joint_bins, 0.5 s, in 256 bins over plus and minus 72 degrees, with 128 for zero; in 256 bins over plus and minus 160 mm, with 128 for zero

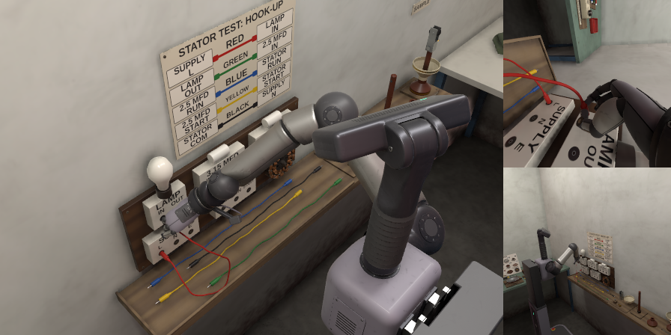R joints 131 6 39 100 48 3 -139, 535 111 218, 58 0 -81, 0 100 0, 2, tips 12 29 90, 15 49 92, 6 38 53, -9 37 47. Torso joints 823. Base. Camera -167 515 1181, 52 -50 -70, -70 -71 -1

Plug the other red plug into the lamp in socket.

128 128 128 128 128 128 128 0 127 122 131 127 133 132 128 128 128 128 128 128 128 128 128 128
